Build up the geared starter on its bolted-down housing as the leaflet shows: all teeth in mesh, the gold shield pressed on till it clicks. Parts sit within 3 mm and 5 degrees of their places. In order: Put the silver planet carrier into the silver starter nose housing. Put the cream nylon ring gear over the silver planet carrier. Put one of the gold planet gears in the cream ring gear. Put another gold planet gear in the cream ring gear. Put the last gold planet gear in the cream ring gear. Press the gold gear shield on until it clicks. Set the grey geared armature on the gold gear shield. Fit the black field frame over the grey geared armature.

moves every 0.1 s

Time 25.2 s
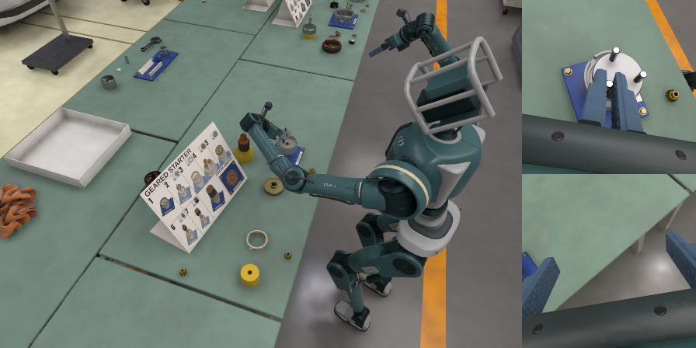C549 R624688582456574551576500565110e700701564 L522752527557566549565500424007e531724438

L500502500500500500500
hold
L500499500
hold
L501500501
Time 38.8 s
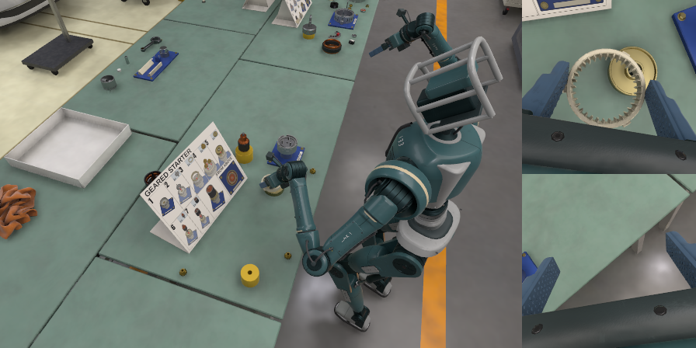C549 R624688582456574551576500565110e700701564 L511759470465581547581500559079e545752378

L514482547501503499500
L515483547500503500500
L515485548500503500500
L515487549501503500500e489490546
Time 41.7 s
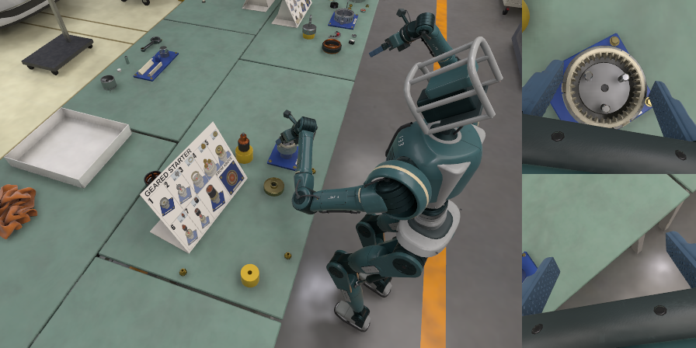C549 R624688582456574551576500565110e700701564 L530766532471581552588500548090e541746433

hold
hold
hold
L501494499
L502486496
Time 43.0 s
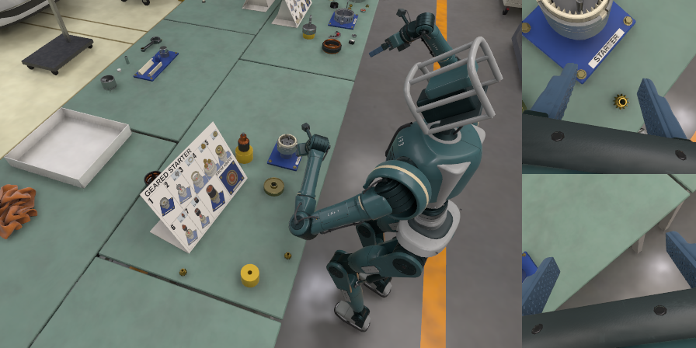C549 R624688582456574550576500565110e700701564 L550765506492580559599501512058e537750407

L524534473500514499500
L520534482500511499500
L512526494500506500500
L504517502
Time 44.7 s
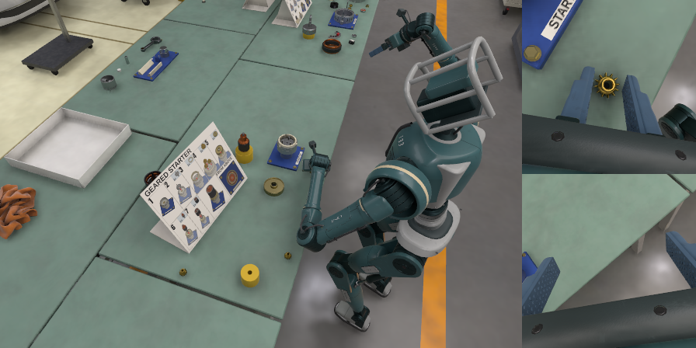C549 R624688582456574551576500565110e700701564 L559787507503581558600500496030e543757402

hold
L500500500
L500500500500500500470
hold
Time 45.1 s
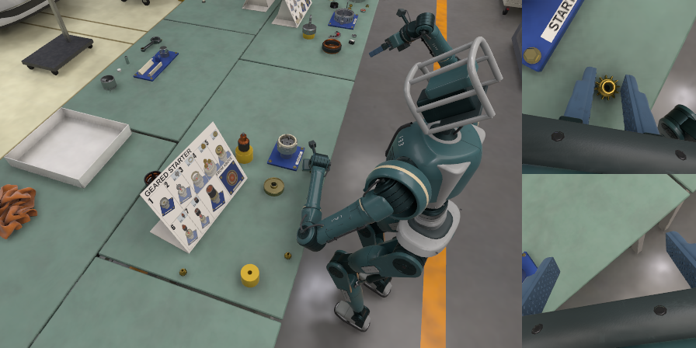C549 R624688582456574551576500565110e700701564 L559787507503581558600500496023e543757403

hold
hold
hold
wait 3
L500494500
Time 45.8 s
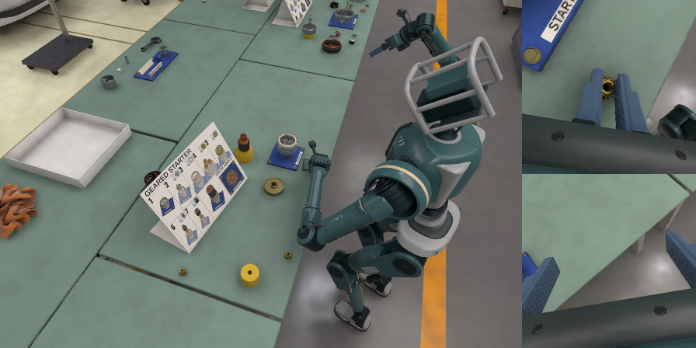C549 R624688582456574551576500565110e700701564 L559787507503581558600500496013e543757403

L500487500
L497476503
L493467507
L487461515
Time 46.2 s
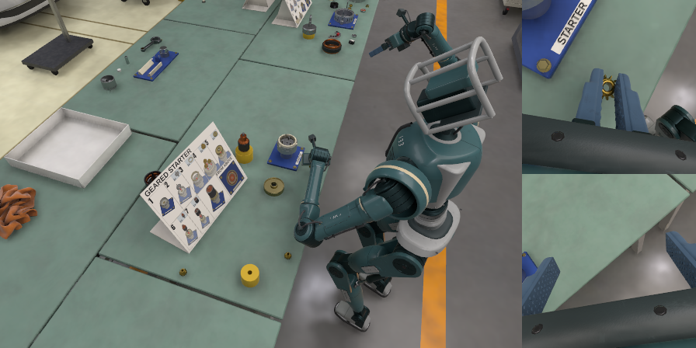C549 R624688582456574551576500565110e700701564 L557777509503581558600500496013e540754406

L482459521
L479459524
L478459525
L478460526501501500500
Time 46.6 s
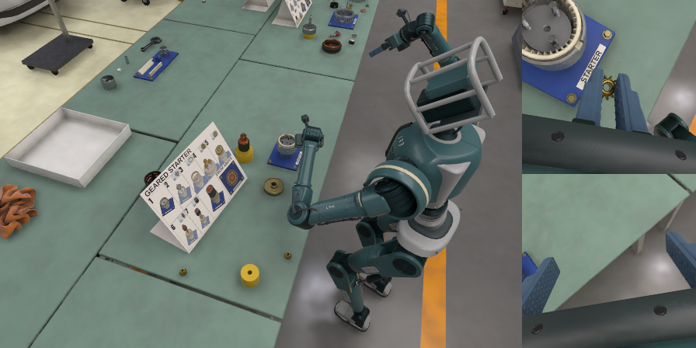C549 R624688582456574551576500565110e700701564 L548760519503582558600500496013e535745419

L477464527
L473476530
L471491532
L476509527
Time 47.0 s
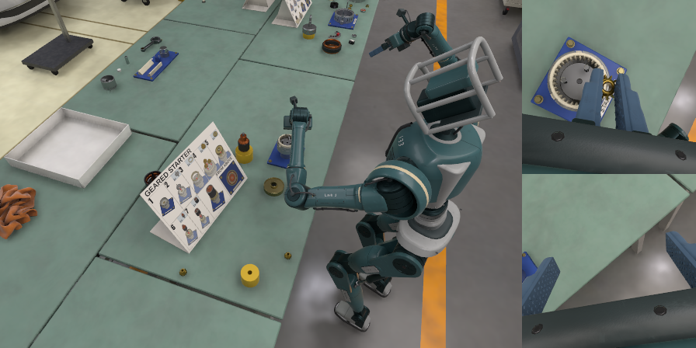C549 R624688582456574551576500565110e700701564 L537749532504581558600499495013e534736431

L484521519
L491522509
L497516503
L500509500
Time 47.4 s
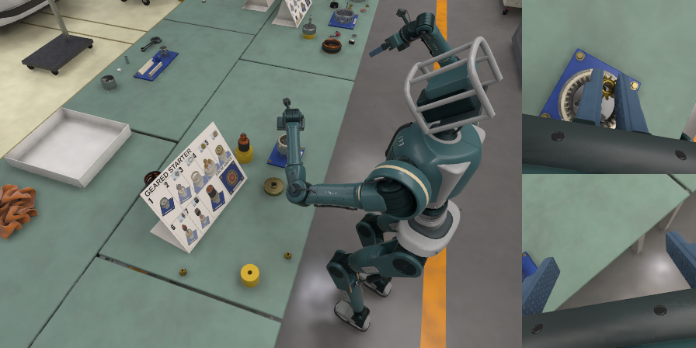C549 R624688582456574551576500565110e700701564 L533757537503581558600500495013e535737434

hold
hold
hold
L499501500
L499503500
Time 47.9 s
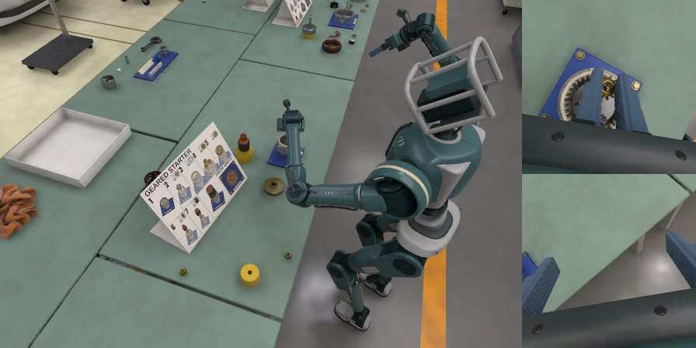C549 R624688582456574551576500565110e700701564 L533758537503581558600500495013e535737434

L499505500499500500500
L499506499
L500506500
L500506500
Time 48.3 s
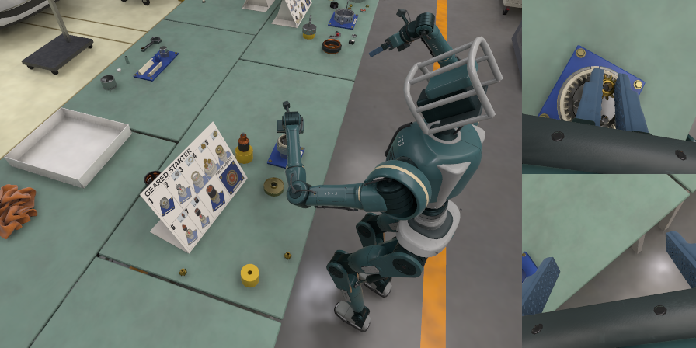C549 R624688582456574551576500565110e700701564 L532760537503582558600500495013e536738434

L500505500
L499506500
L500506500
L500505499
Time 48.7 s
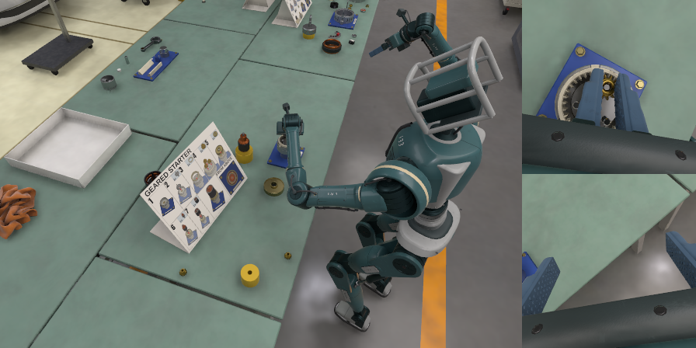C549 R624688582456574551576500565110e700701564 L532763537503582558600500495013e536739433

L500505500
L499505500
L499504500e503504501
hold
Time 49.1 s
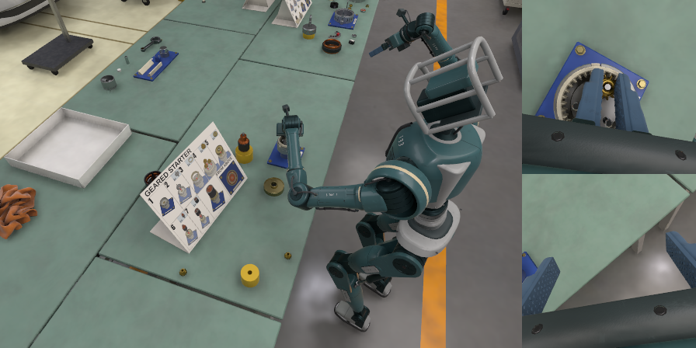C549 R624688582456574551576500565110e700701564 L532765537503582558600500495013e537740433

hold
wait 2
L500500499500500500510
L500500499500500500507
L500500500
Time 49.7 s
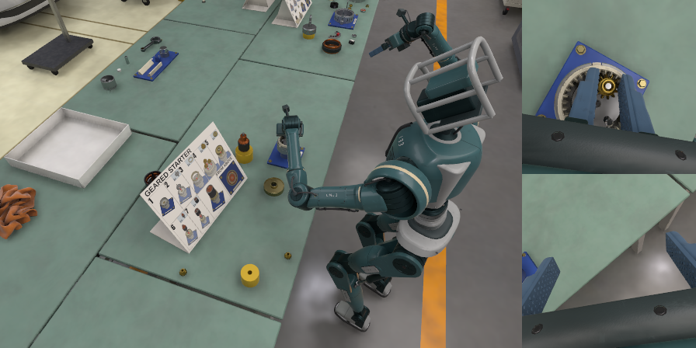C549 R624688582456574551576500565110e700701564 L532765537503582558600500495023e537741433

hold
hold
hold
L500494499
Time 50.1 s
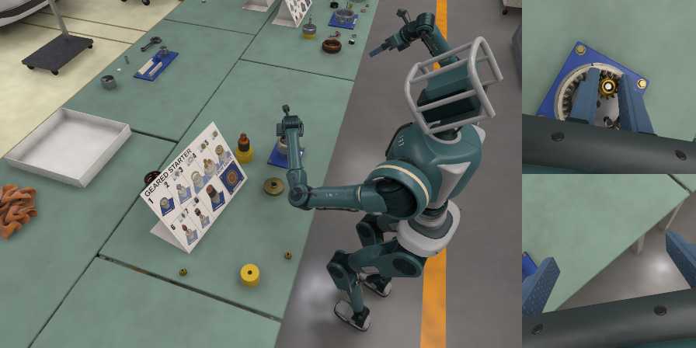C549 R624688582456574551576500565110e700701564 L532765537503582558600500495020e537741433

L501487496
L502479487500497500500
L504472478500495500500
L506468469500493500500
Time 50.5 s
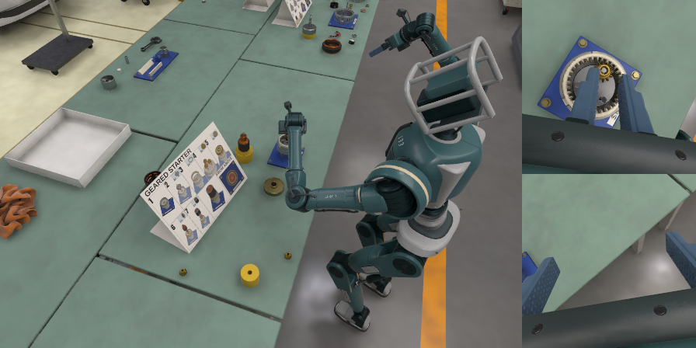C549 R624688582456574551576500565110e700701564 L534754530500581558600500500020e534739429

L507467462501492500509
L508468459501491501500
L508468459500491501500
L508467459500491500500
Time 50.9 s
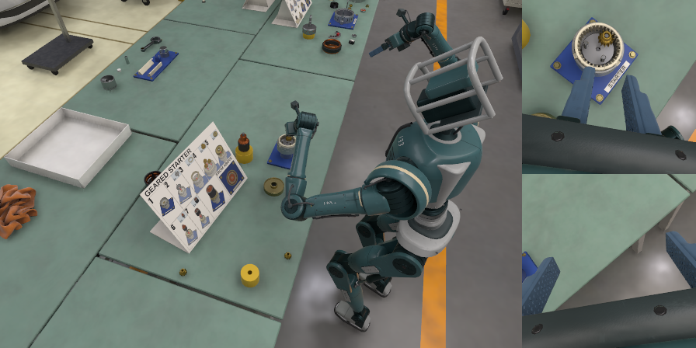C549 R624688582456574551576500565110e700701564 L537740512491580559599501514029e530737419

L508467459500490500500e493492484
L508467459500490500500e492489486
L508467458500491501500e487475480
L506469457500491501500e484462470
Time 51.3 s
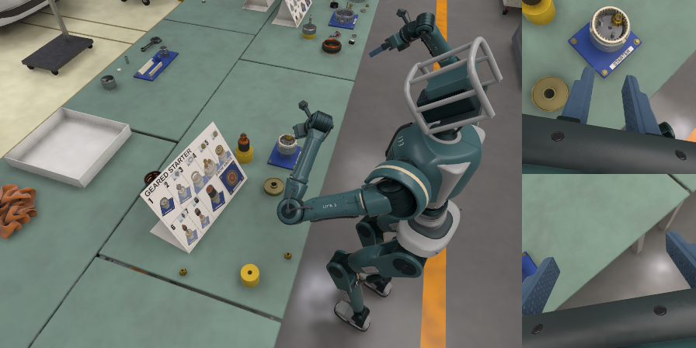C549 R624688582456574550576500565110e700701564 L540725494481579558596502528029e526730411

L503470456500490500500e485457462
L494471457500488500500e490458459
L485473458500487500500e496465457
L475479459500487500500
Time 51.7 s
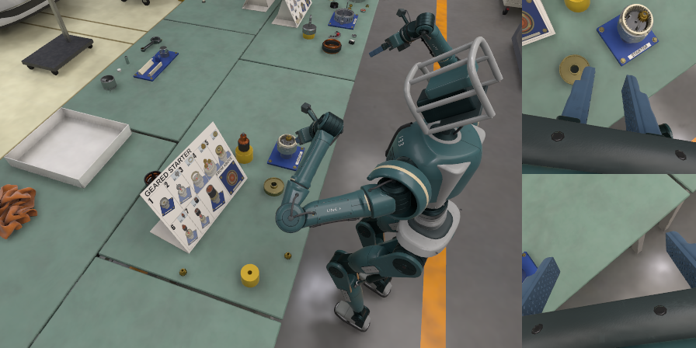C549 R624688582456574551576500565110e700701564 L536714476471579555589502545029e521713393

L469485459501488501500
L465495460501488501500
L464505460501489500500
L464513462501490500500
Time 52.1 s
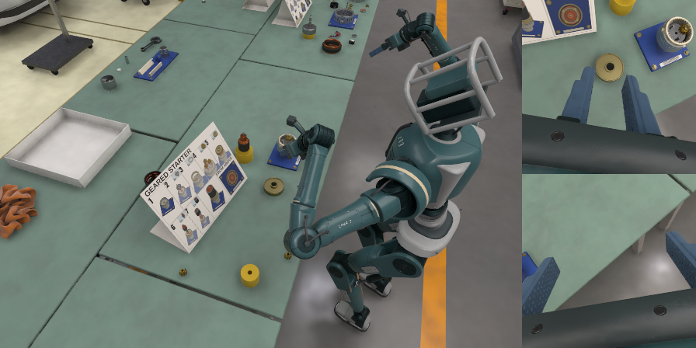C549 R624688582456574550576500565110e700701564 L521713458461577550580502560029e528710371

L466520463500490501500
L469525465500490501500
L471529466501490501500
L474531465501490501500
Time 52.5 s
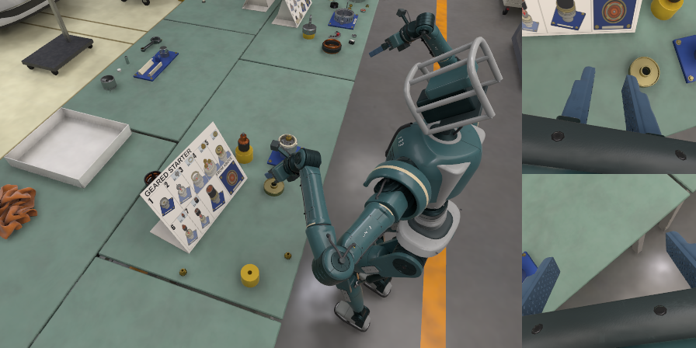C549 R624688582456574551576500565110e700701564 L507725443453577544570502571029e544699348

L476532463501490501500
L474530465501490501500
L469528467501490501500
L465527468501490501500
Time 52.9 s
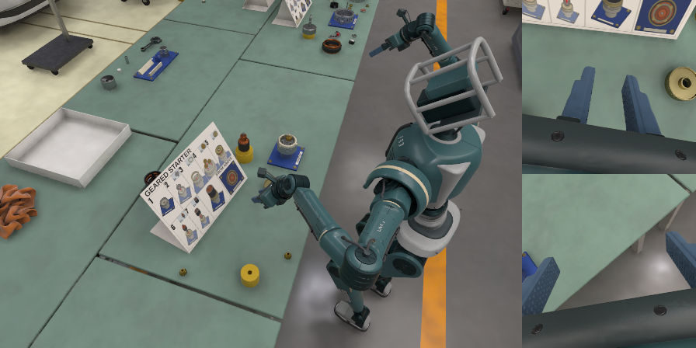C549 R624688582456574551576500565110e700701564 L495738428446575538559502580029e557685340

L463525469501490501500
L462525470501490501500
L462525470501490501500
L463525470500491501500
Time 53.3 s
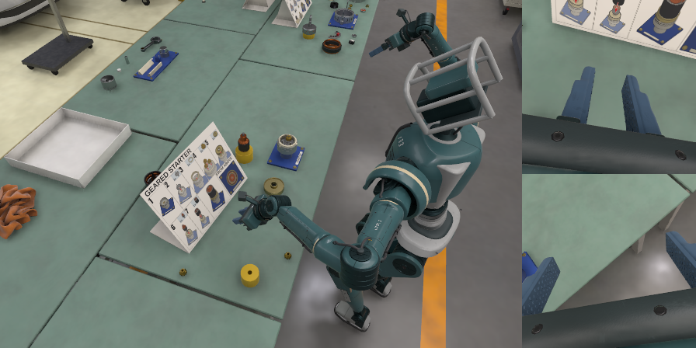C549 R624688582456574551576500565110e700701564 L478749414440574530547502588029e556685340

L463525470500491501500
L462525470501490501500
L462525469501490500500
L463524469501490501500
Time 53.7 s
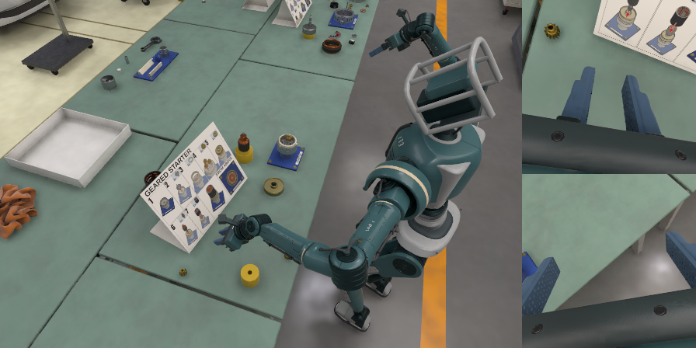C549 R624688582456574551576500565110e700701564 L462760400436574522534501594029e551691343

L463524470501490501500
L463525470501490501500
L463525471501491501500
L467526477501492501500
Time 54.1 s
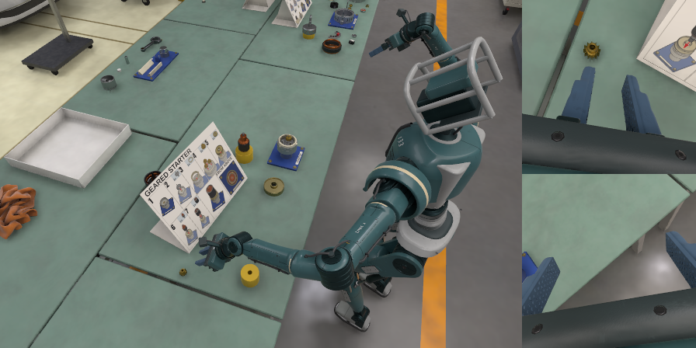C549 R624688582456574551576500565110e700701564 L446771388433573515521500598029e545700347

L472525484500494501500
L481520493
L489513499500499500500
L495506501
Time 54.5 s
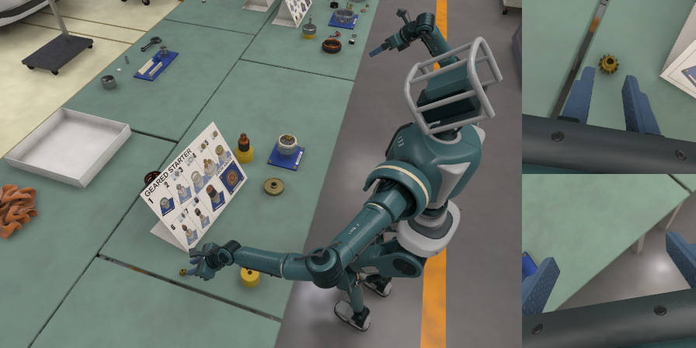C549 R624688582456574551576500565110e700701564 L439779385432572512517500598029e541709352

hold
L500500501
hold
hold
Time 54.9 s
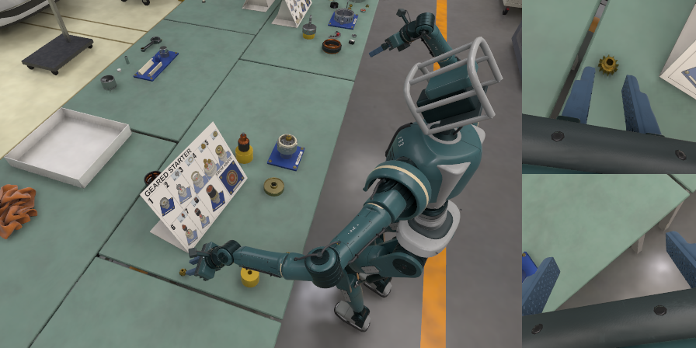C549 R624688582456574551576500565110e700701564 L439779385432572512517500598029e541710352

L497503501
L493507502
L487513503
L482516504
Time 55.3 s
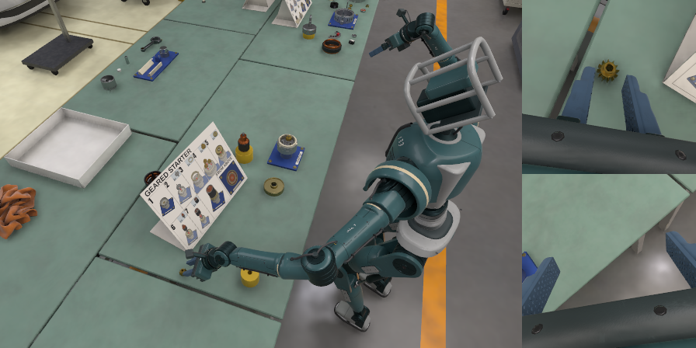C549 R624688582456574551576500565110e700701564 L435783386432572512517500598029e539713355

L482515504
L486511503
L491506502
L495503500
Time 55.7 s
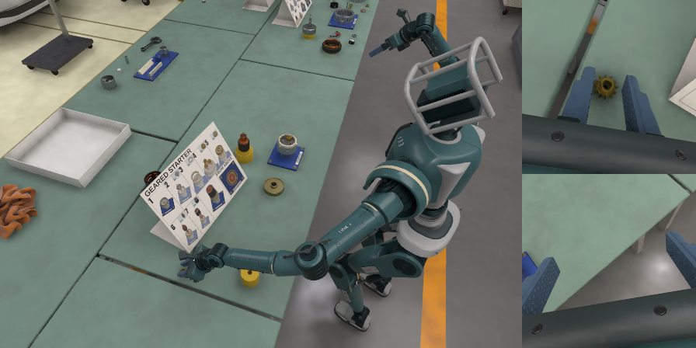C549 R624688582456574551576500565110e700701564 L430787387432573512517500598029e535720362

hold
hold
L500500500500500501470
hold
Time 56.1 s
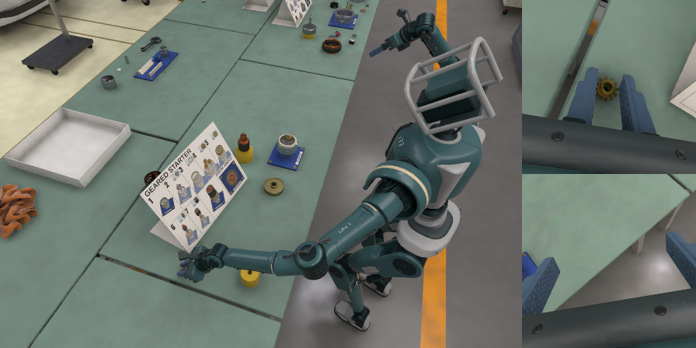C549 R624688582456574551576500565110e700701564 L429787387432572512517500598019e535721362

L500500500500500500500
hold
hold
hold
L500494500
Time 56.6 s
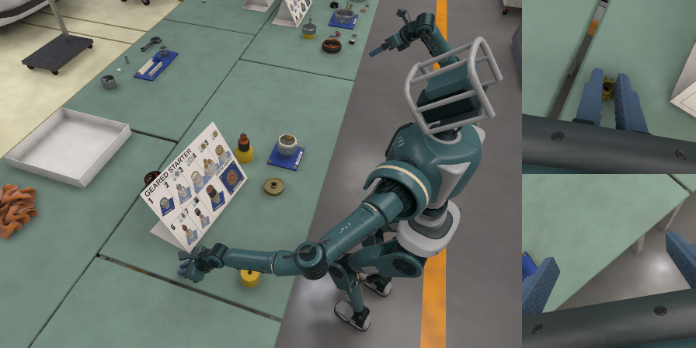C549 R624688582456574551576500565110e700701564 L429787387432572512517500598013e535721362

L501488501
L504480508500502500500
L508476517500504500500
L515480531500508500500
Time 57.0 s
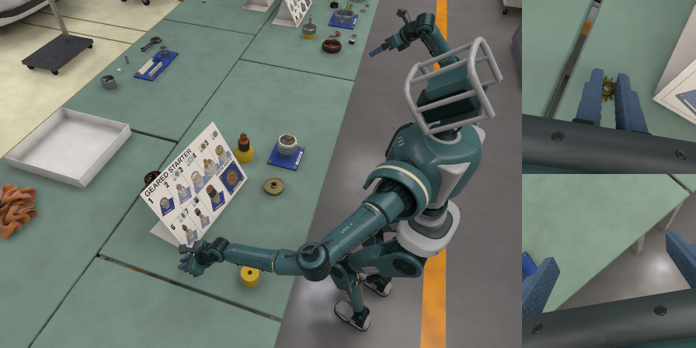C549 R624688582456574551576500565110e700701564 L431780391432572514520500598013e536717359

L520487543500511500500
L523492548500511500500
L523492549500511500500
L523492549500512499500
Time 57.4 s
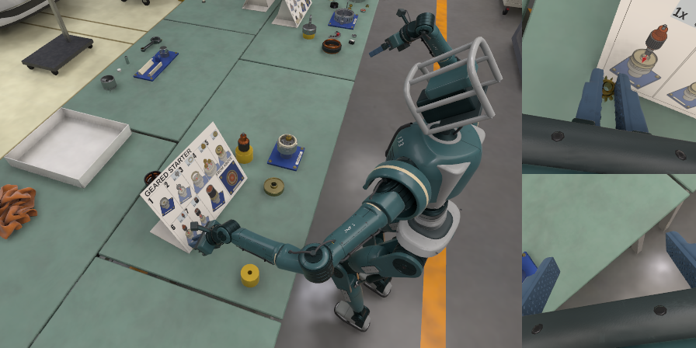C549 R624688582456574551576500565110e700701564 L440775410435572524535501594013e537715357

L523492549501512499500
L524493548501512500500e495499506
L524492548500512500500e495502508
L523491548500512500500e494505510
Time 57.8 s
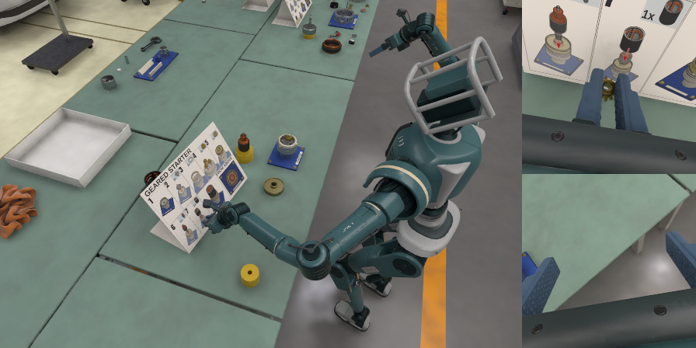C549 R624688582456574551576500565110e700701564 L451771431441572536552500586013e535715360

L524493548500512500500
L524492548500512500500
L524491548500512500500
L524491548500512500500
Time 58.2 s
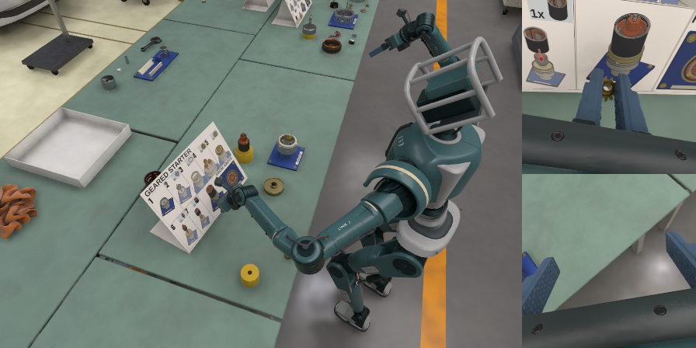C549 R624688582456574551576500565110e700701564 L461768452448572546566500575013e532719366

L524492548501512500500
L524492548501512500500
L525492547500512500500
L527492546500511500500
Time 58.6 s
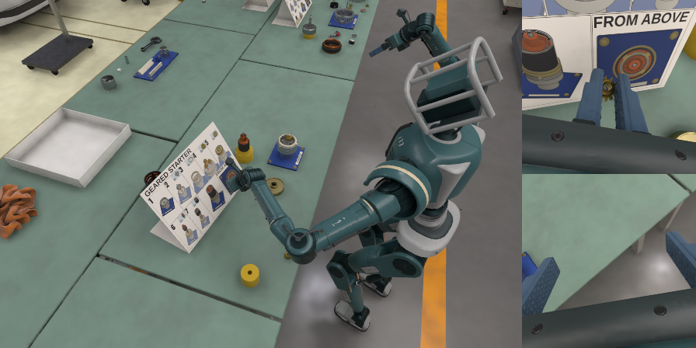C549 R624688582456574551576500565110e700701564 L472764473457572554579500562013e528723376

L528492545500511500500
L529492544500512500500e493504527
L530491544501512499500e493501527
L532491543501512499500
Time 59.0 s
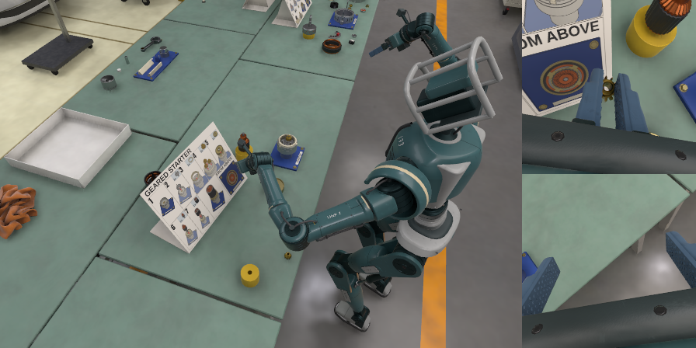C549 R624688582456574551576500565110e700701564 L484761493468572561588499547013e525725388

L534492541500512500500
L536492539500512500500
L538492537500512500500
L540492535500512500500
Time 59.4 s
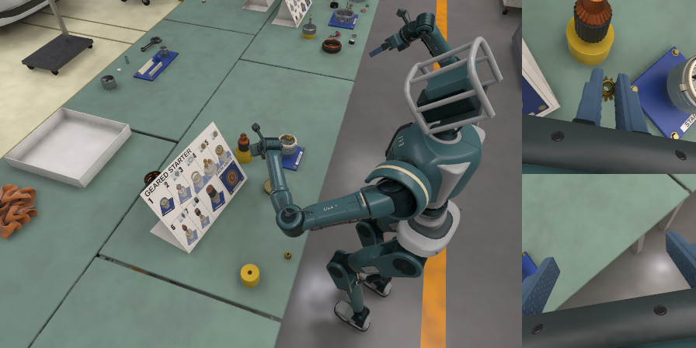C549 R624688582456574551576500565110e700701564 L500757510479572566595499531013e524726400

L540492534500512500500
L541492534500512500500
L540493533501511500500
L534498528501509500500
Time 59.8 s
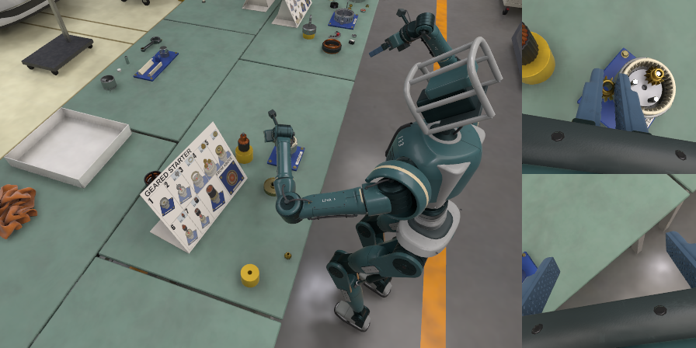C549 R624688582456574551576500565110e700701564 L518754525491572569599499514013e525727413

L526504521500507500500
L515509512500504500500
L506511504500502500500
L501508500
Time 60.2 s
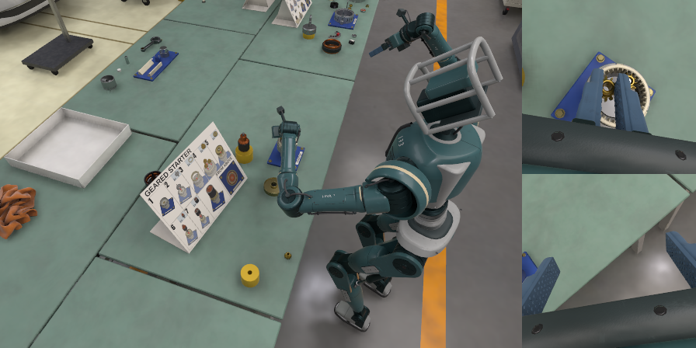C549 R624688582456574551576500565110e700701564 L525757531496572569600500506013e526729419

hold
hold
L500500500
L500501500500502500500
L500501500500504500500
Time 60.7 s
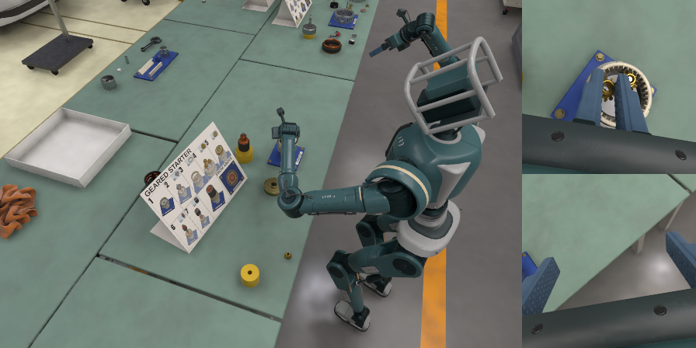C549 R624688582456574551576500565110e700701564 L525758531497572569600500504013e526729419

L500502500500505500500
L500502499501506500500
L500504499501505500500
L500505500
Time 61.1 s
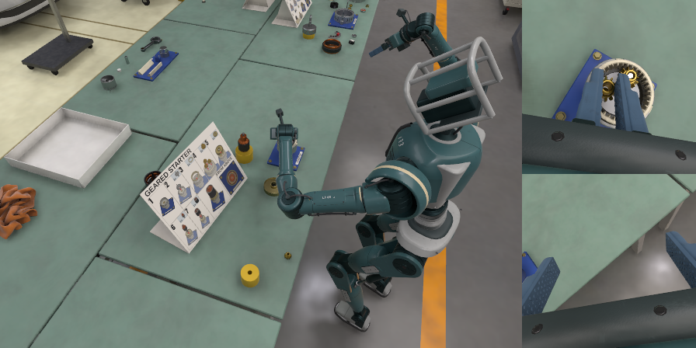C549 R624688582456574551576500565110e700701564 L525759531502572570600500497013e526730418

L501506500
L501506500499500500500
L500505500
L500505500
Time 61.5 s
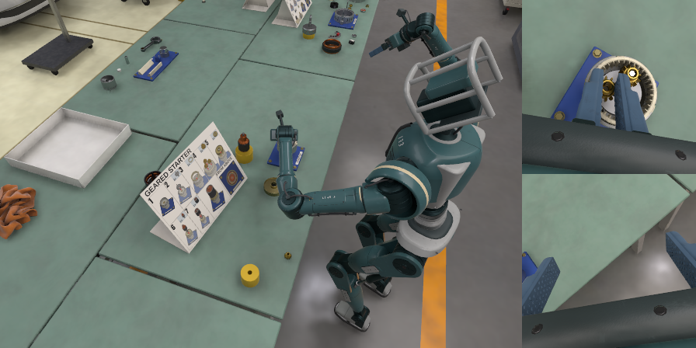C549 R624688582456574551576500565110e700701564 L525762531503572569600500497013e527730418

L500506500
L500506500
L500505500
L499504500
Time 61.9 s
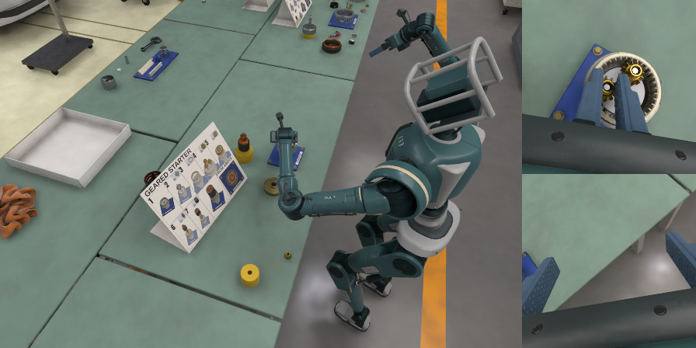C549 R624688582456574551576500565110e700701564 L525764531503572569600500497013e527731418

hold
hold
L500501500500500500510
L500501500500500500508
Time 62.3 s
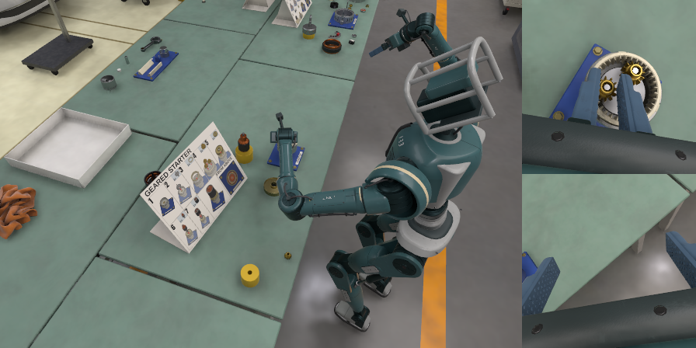C549 R624688582456574551576500565110e700701564 L526764531503572569600500496021e527732418

hold
hold
hold
L499497499
L499492498
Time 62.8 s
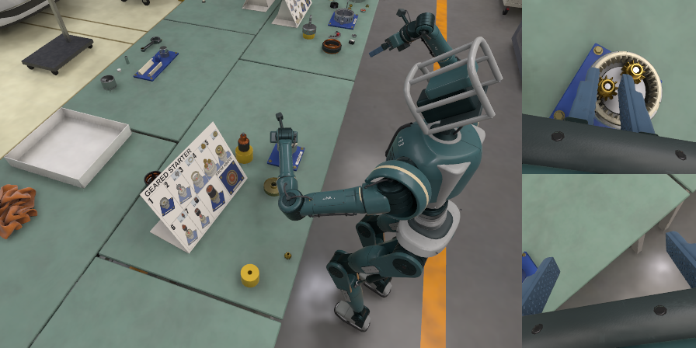C549 R624688582456574551576500565110e700701564 L525764531503572569600500497021e527732418

L500483498
L501476498
L501473498
L501474499
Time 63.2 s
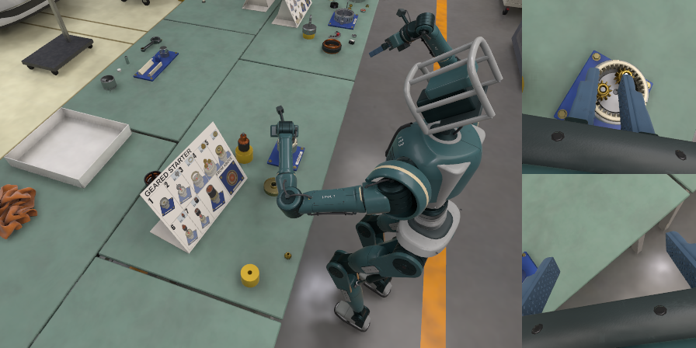C549 R624688582456574551576500565110e700701564 L525754530502572569600500497021e526728417

L500480500
L500488501
L500495500
hold
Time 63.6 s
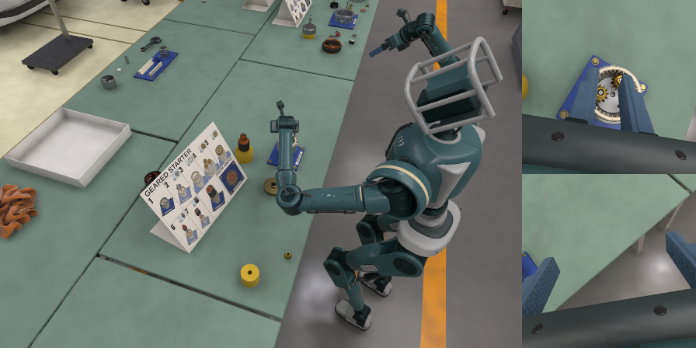C549 R624688582456574551576500565110e700701564 L525749530502572569600500497021e525725418

L500500500
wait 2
B500503506
B499509517
B497515530
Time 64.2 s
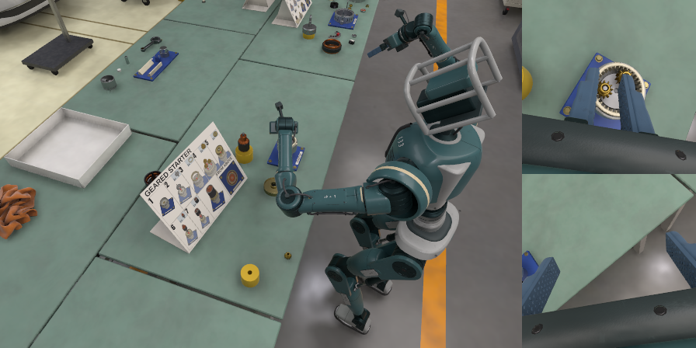C549 R621688581455574549574501567110e696701564 L523749526501572569600500499021e524725414

B496520542
B496525552
B495529559
B494532565
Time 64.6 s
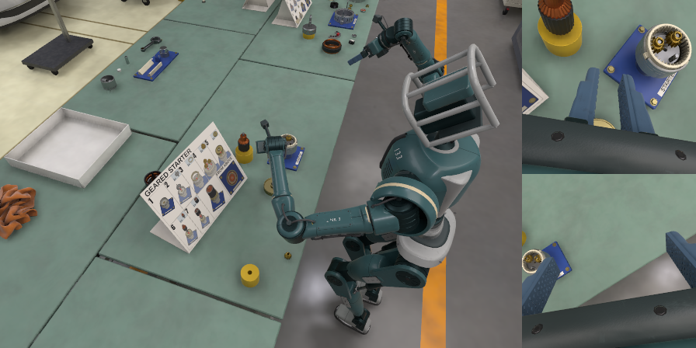C549 R594688567448574542563500577110e672701561 L506749498491572569599500514021e525725387

B493534570
B493535572
B493534571
B493533568
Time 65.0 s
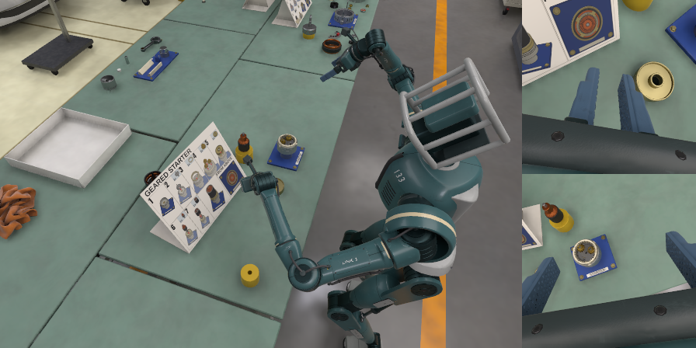C549 R561688539440574530545500589110e639701550 L490749453476572565594500535021e532725349

B494531563
B495527556
B496523547
B497518536
